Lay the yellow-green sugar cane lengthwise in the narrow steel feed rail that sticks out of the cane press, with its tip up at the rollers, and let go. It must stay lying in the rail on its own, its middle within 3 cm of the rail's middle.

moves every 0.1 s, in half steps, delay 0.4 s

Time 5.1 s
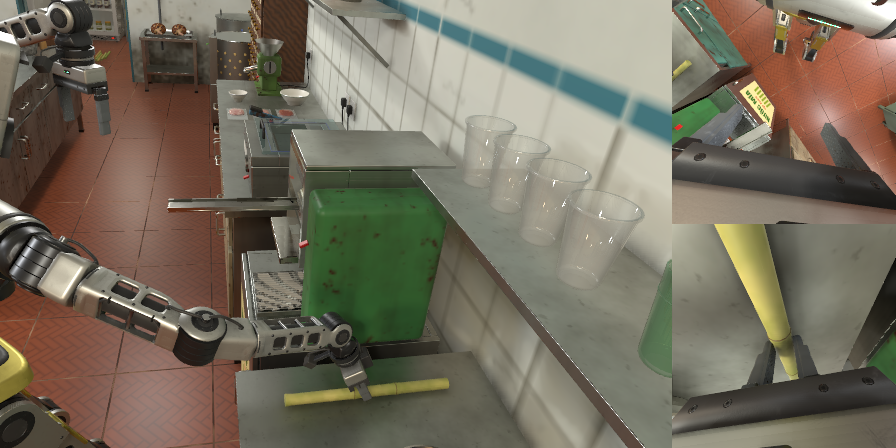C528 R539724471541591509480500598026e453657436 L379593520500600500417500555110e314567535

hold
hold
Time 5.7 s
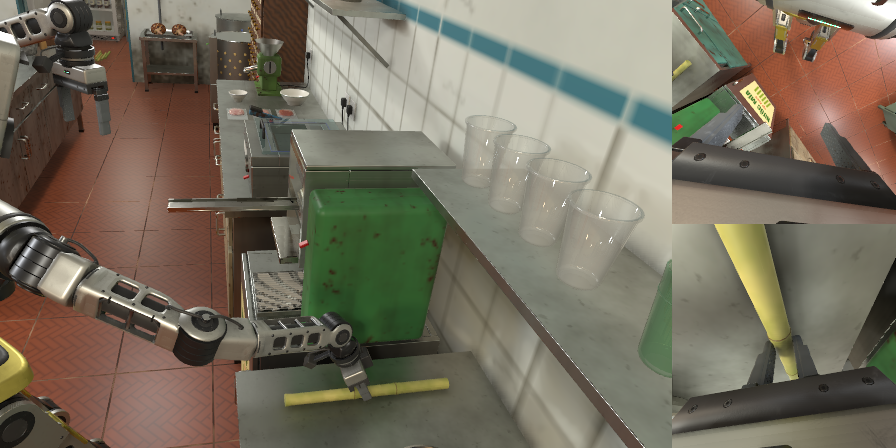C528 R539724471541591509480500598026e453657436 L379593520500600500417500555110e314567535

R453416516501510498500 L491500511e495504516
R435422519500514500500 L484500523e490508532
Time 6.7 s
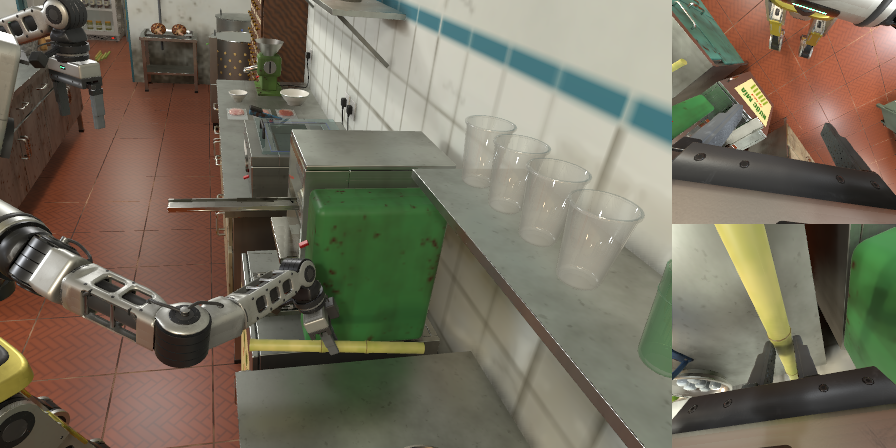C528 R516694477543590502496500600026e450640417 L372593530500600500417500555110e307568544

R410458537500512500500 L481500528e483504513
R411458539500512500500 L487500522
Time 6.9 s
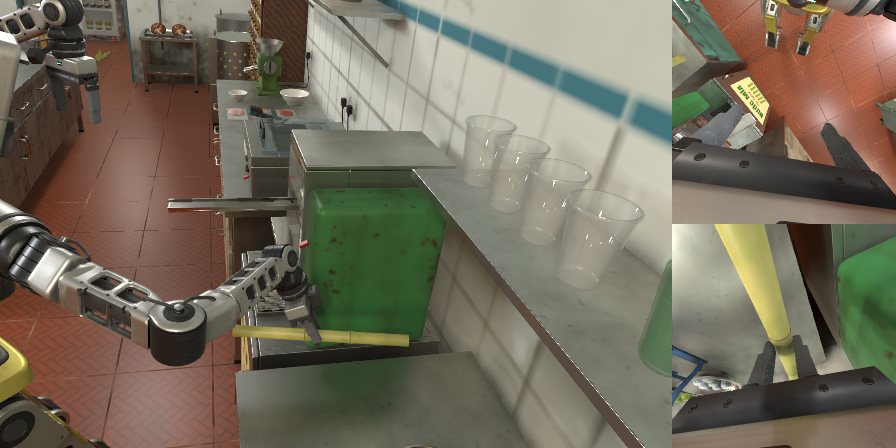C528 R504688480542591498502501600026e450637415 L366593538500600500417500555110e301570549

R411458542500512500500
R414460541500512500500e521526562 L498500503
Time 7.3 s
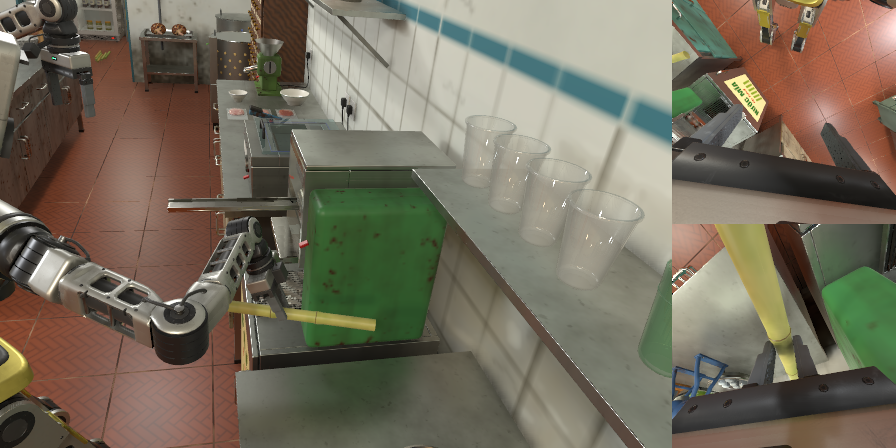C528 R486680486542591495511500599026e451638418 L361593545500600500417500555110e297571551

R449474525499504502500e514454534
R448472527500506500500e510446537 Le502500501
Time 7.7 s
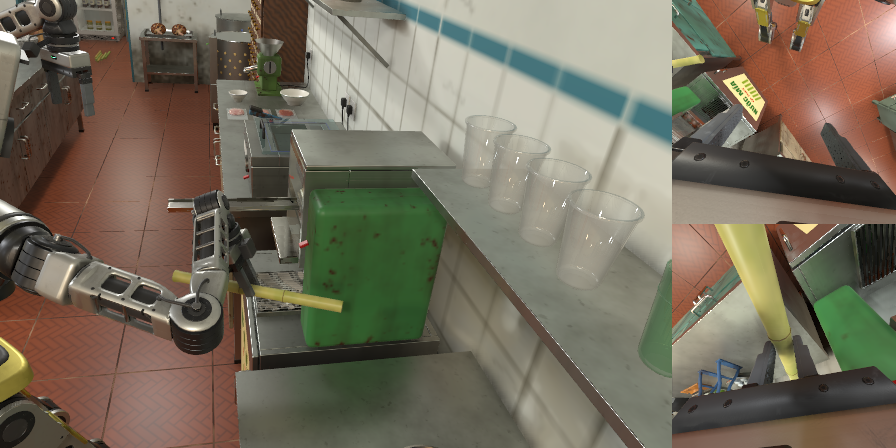C528 R469672494542590492520500598026e455643430 L360593547500600500417500555110e296571552

R431460540500504500500e501434564
R426456549500502500500e494428576
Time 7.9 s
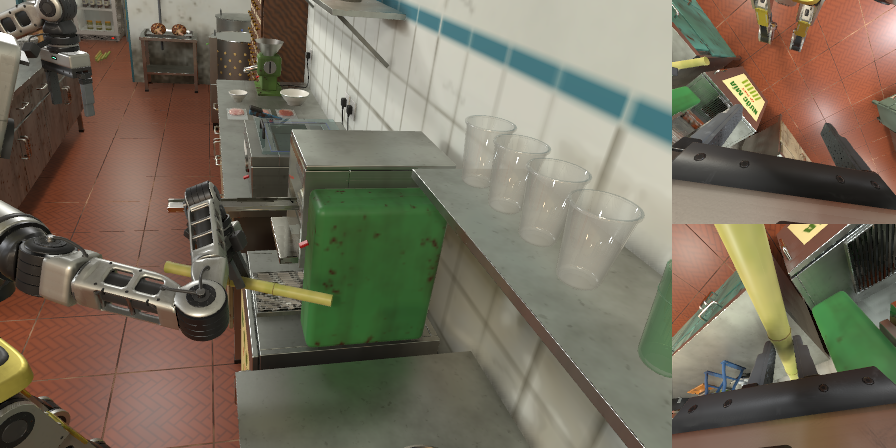C528 R463670497541591491522500598026e456638434 L360593547500600500417500555110e296572552

R426452556e484420579
R429450562500494500500e473416579
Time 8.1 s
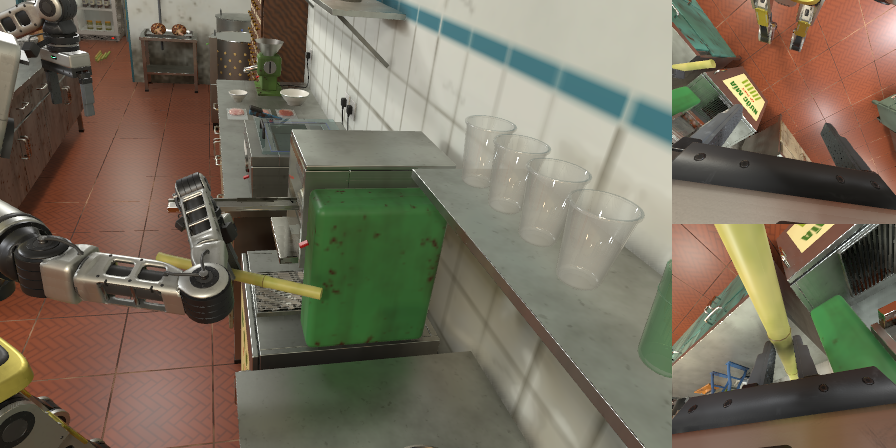C528 R457666500541591490524500597026e457631439 L360593547500600500417500555110e297572552

R438452572500488500500e463416576
R447454580500482500500e454416568
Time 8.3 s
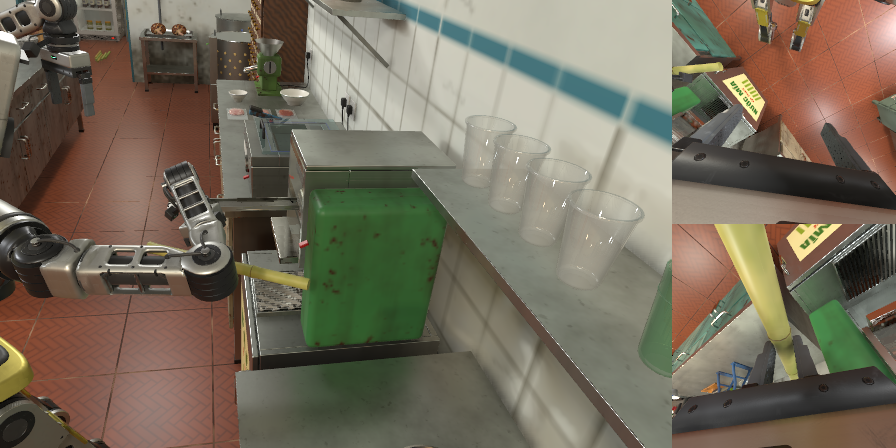C528 R450662504541591489526500596026e457624446 L360593547500600500417500555110e296572552

R456458588502476501500e445420560
R465462593503472499500e441428555
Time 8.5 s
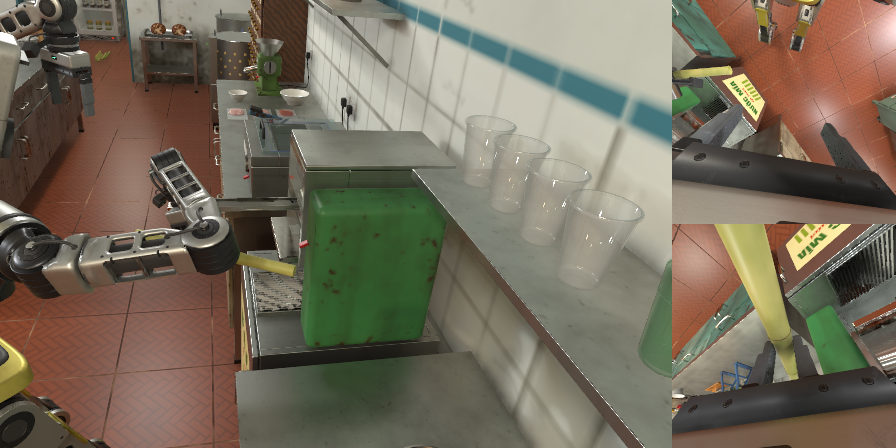C528 R440656512541591488526501596026e454611459 L360593547500600500417500555110e297572552

R475470599501470498500e449454558
R486480604501468498500e460484562
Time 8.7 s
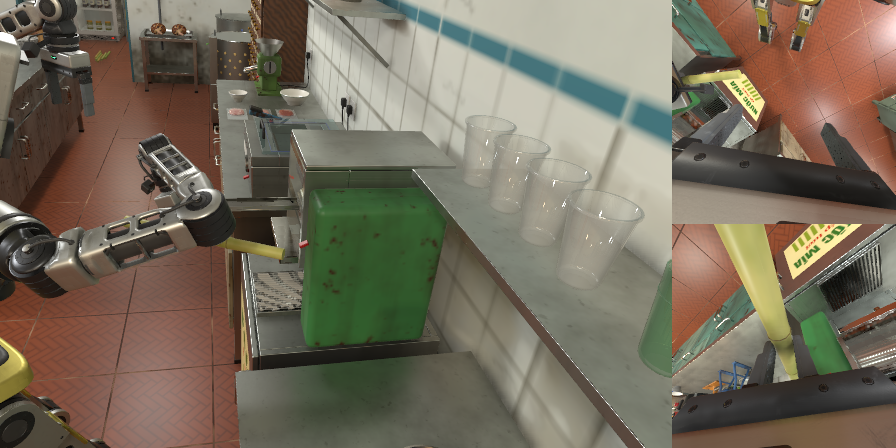C528 R435652517541591490523501597026e452607463 L360593547500600500417500555110e297572552

R494494595500468500500e473506556
R501506580502472501500e482514545
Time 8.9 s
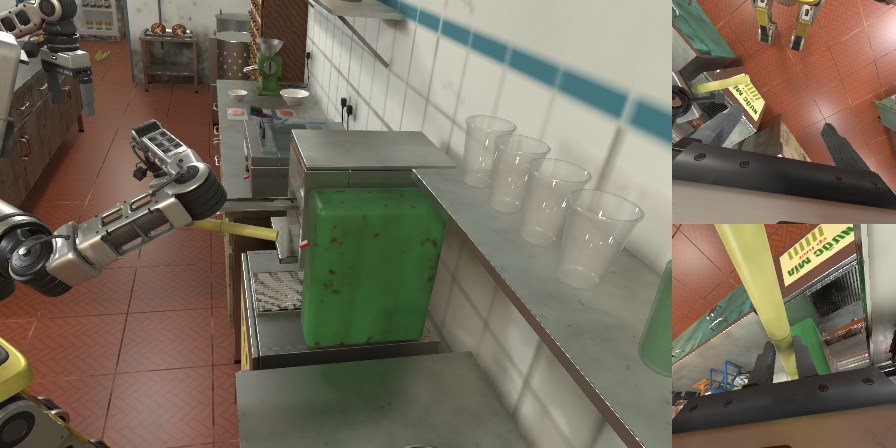C528 R430648527541591493514501599026e446598470 L360593547500600500417500555110e297572552

R503510560503480499500
R504510544501486498500
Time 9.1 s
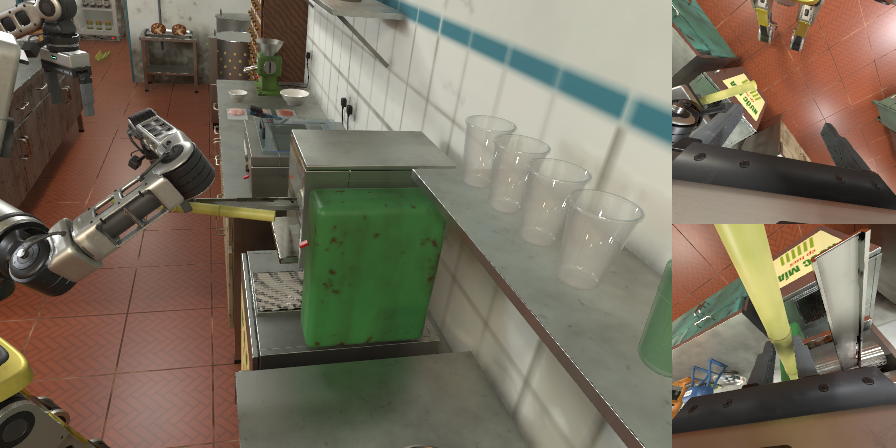C528 R427644537542591498504500600026e440592476 L360593547500600500417500555110e296571552

R502506524500492500500
R502502508500496500500
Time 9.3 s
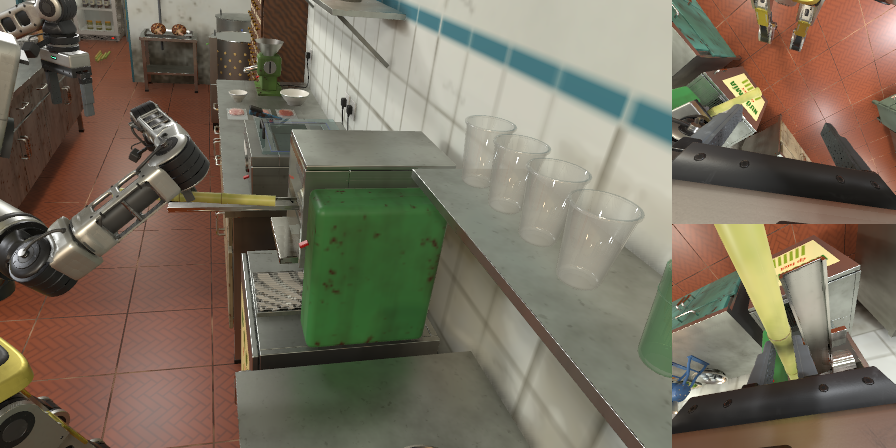C528 R426644548542591503492501600026e436592483 L360593547500600500417500555110e297572552

hold
hold
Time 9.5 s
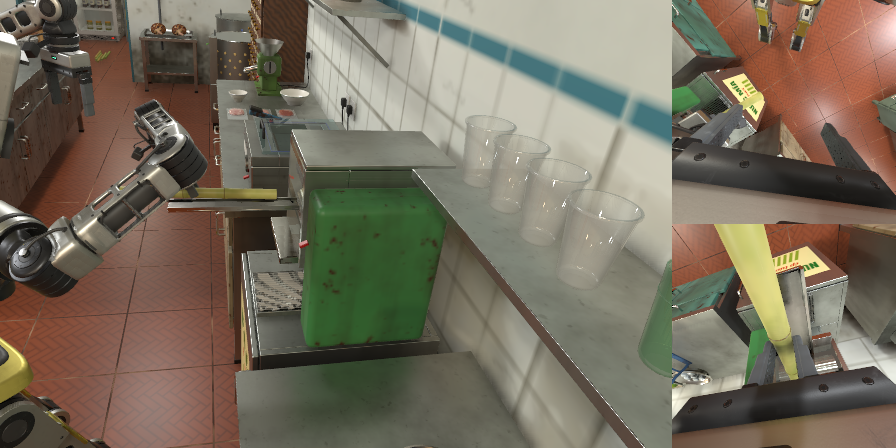C528 R426645556542591507483500599026e434595488 L360593547500600500417500555110e297572552

R512512503
R525524506501500498500
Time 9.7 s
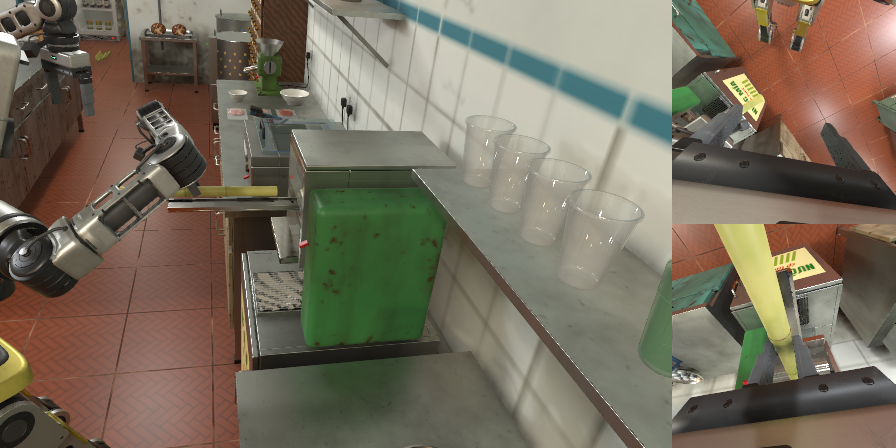C528 R426646558541591508481500598026e434595488 L360593547500600500417500555110e297572552

R536524506
R542518507
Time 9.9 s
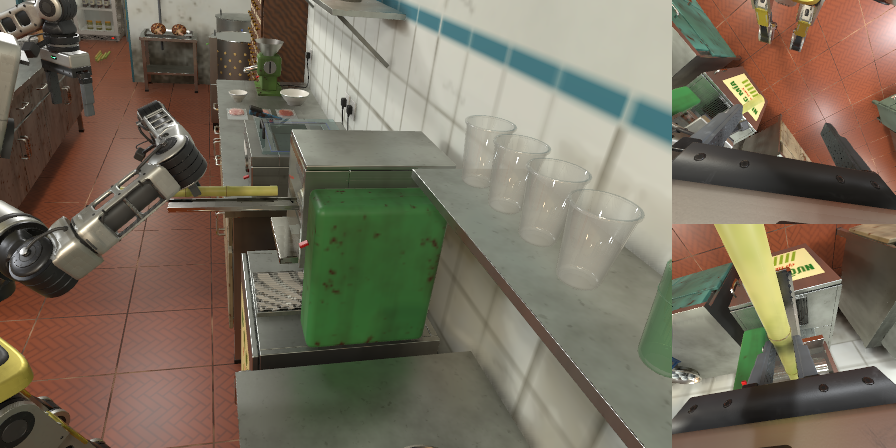C528 R426646558541591508480500598026e434595488 L360593547500600500417500555110e297572552

R548510510
R549504511
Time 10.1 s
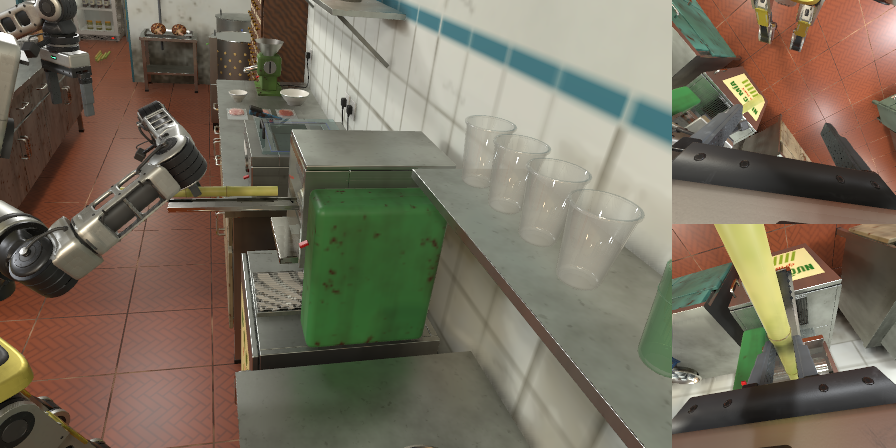C528 R427647558542591508480500598026e435596488 L360593547500600500417500555110e297572552

R547502507
R539502505
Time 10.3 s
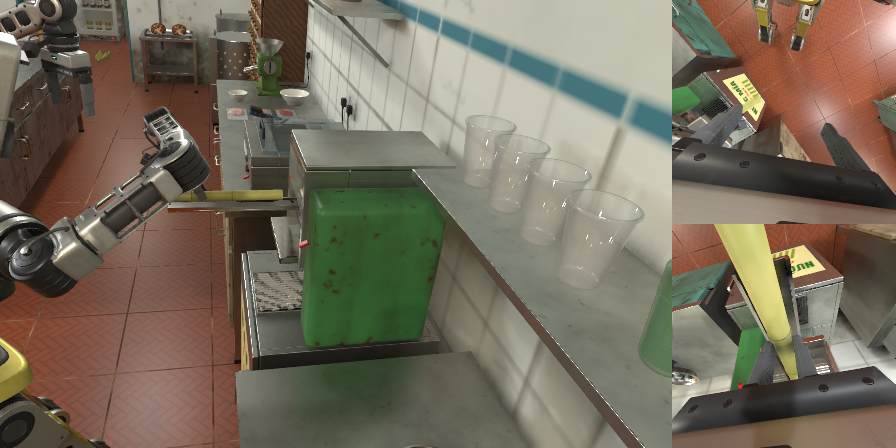C528 R431650559542590509480500598026e436597488 L360593547500600500417500555110e297572552

R527504505
R518504504
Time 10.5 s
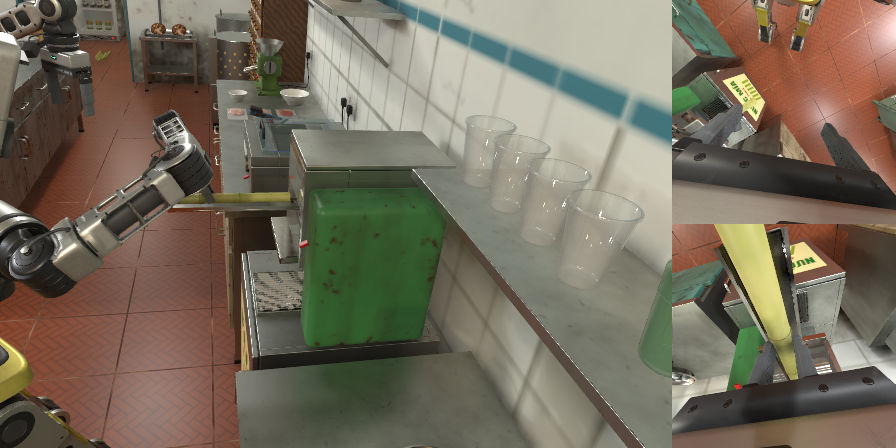C528 R436651560542590509480500598026e438599488 L360593547500600500417500555110e297572552

hold
R503500499
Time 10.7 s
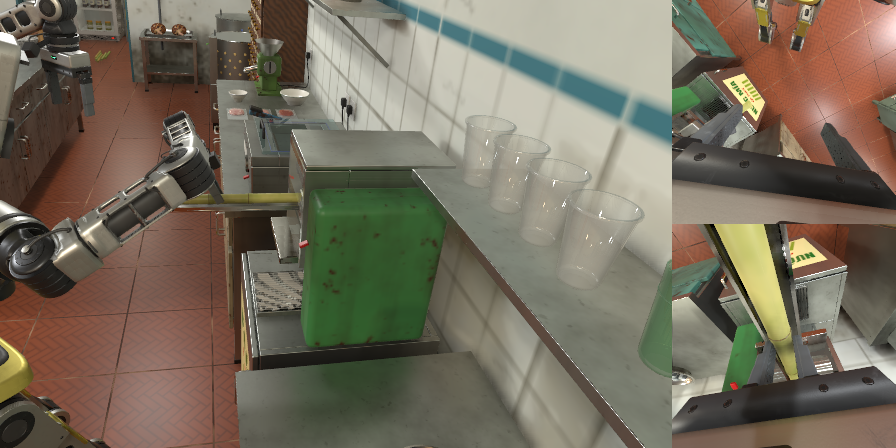C528 R441652561542591508480500598026e439600487 L360593547500600500417500555110e297572552

hold
hold
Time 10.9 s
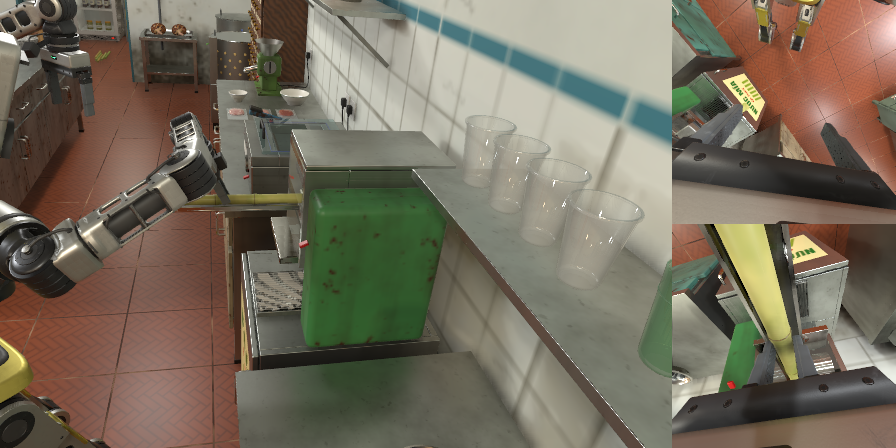C528 R444652562542590509480500598026e439601487 L360593547500600500417500555110e297572552

R500500500500500500530
hold
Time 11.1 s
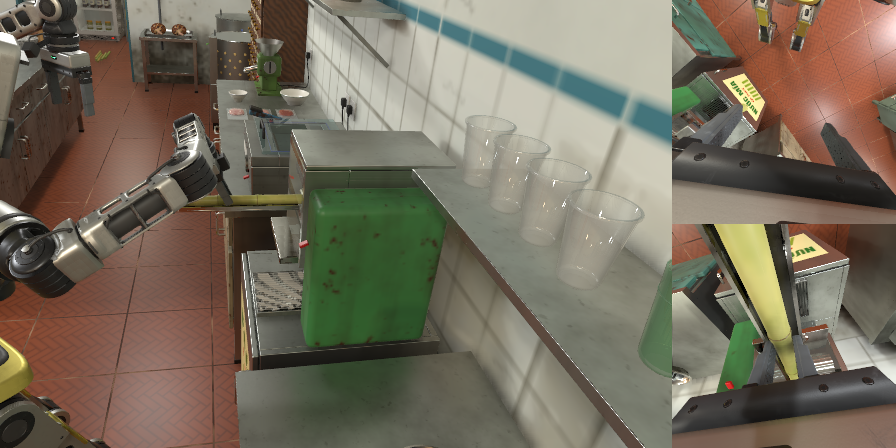C528 R446653562542590509480500598026e439602487 L360593547500600500417500555110e297572552

hold
hold
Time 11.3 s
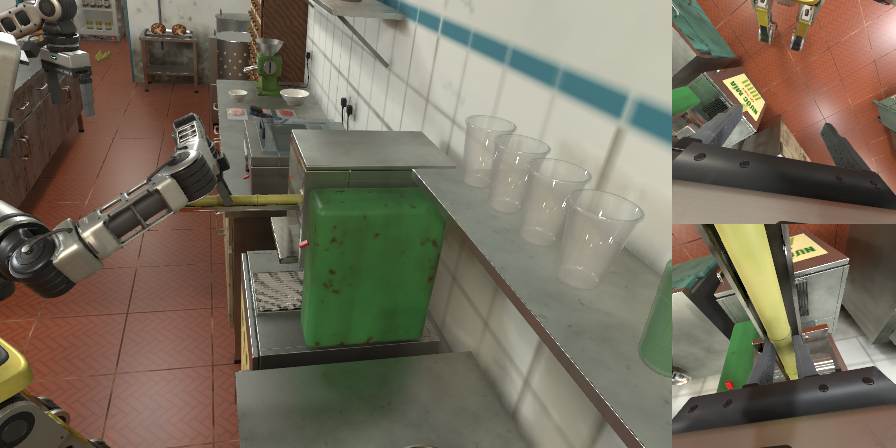C528 R446653562542590509480500598026e439602487 L360593547500600500417500555110e297572552

hold
hold
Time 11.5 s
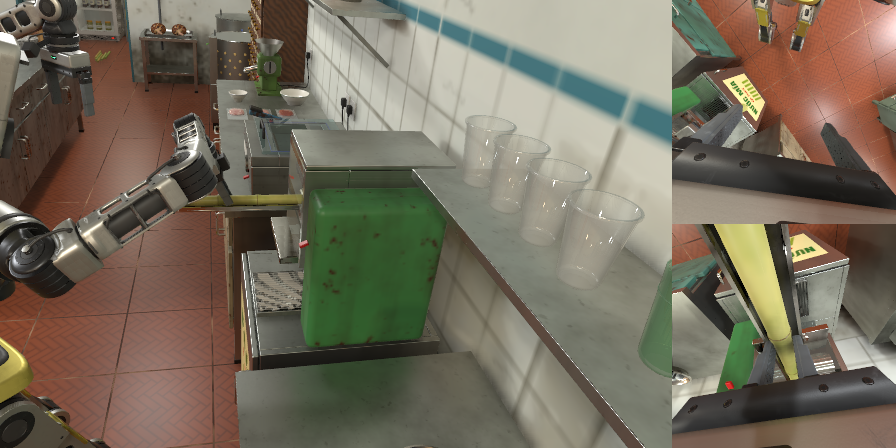C528 R446652562542591509480500598034e439602487 L360593547500600500417500555110e297572552

R498482499
R494458499
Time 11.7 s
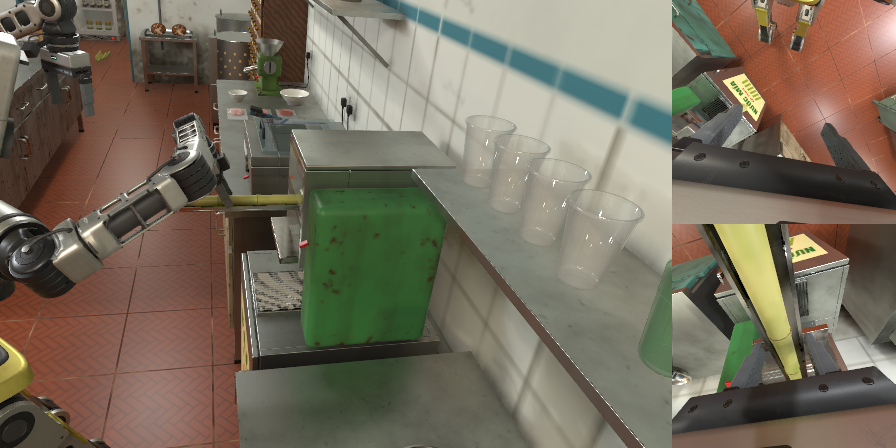C528 R446653562542591509480500598056e439602487 L360593547500600500417500555110e297572552

R485430498
R476414497
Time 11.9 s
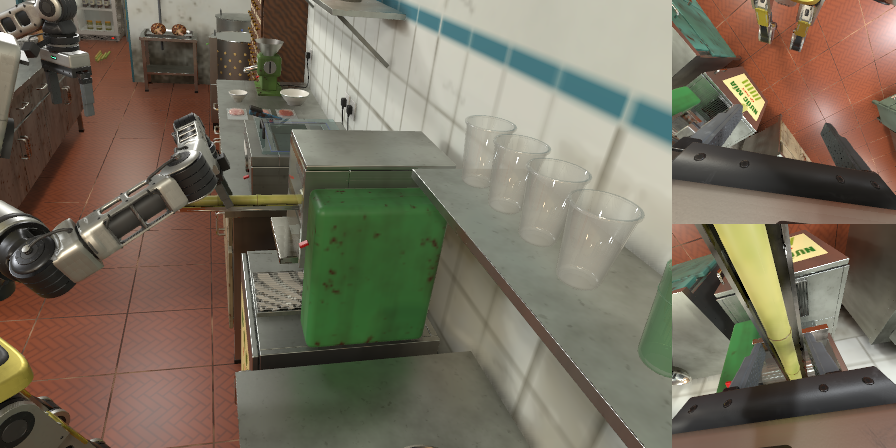C528 R446653562542590509480500598056e439602487 L360593547500600500417500555110e297572552

R473422495
R477444495
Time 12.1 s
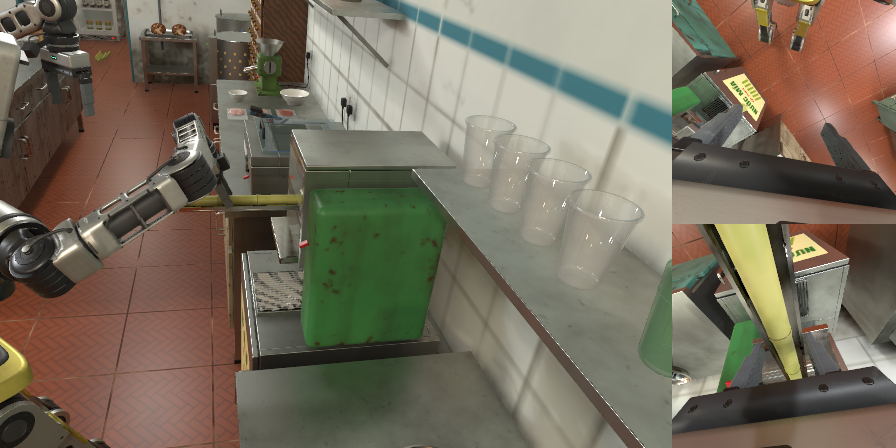C528 R446650562542591509480500598056e439600487 L360593547500600500417500555110e297572552

R488470497
R496490500
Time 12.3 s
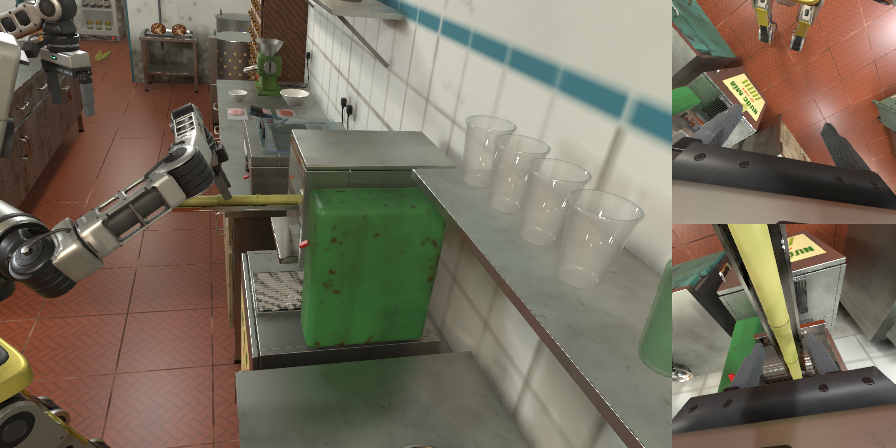C528 R444644562542590509480500598056e438598487 L360593547500600500417500555110e297572552

hold
hold
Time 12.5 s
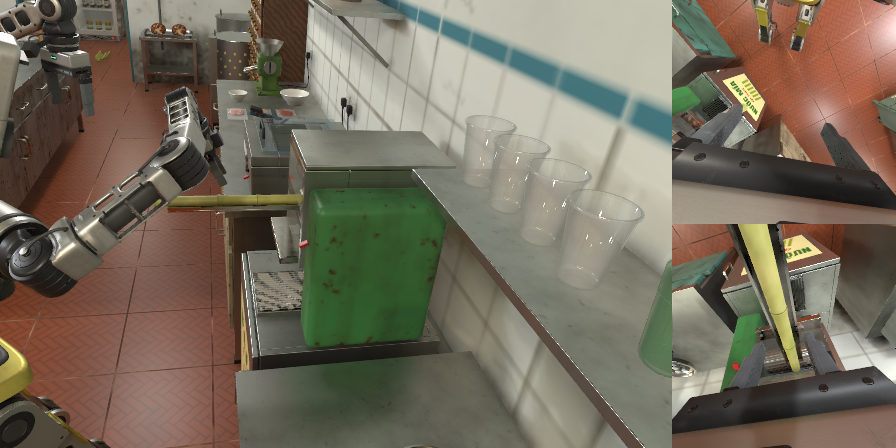C528 R441635561542590509480500598056e435595487 L360593547500600500417500555110e297572552

hold
hold
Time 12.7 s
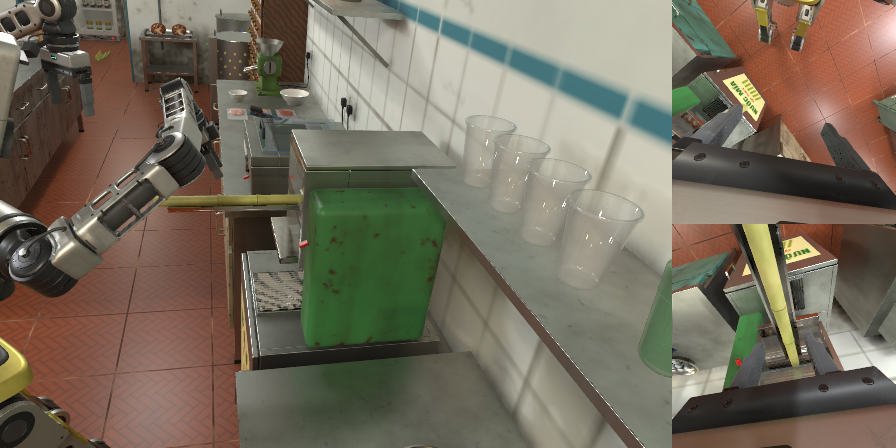C528 R440631561542590509480500598056e434593487 L360593547500600500417500555110e297572552

hold
hold
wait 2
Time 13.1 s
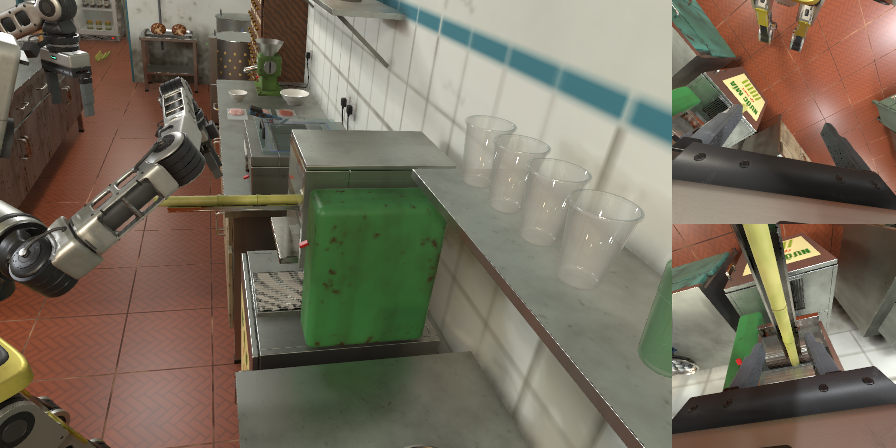C528 R439631561542590509480500598056e434593487 L360593547500600500417500555110e297572552

hold
hold
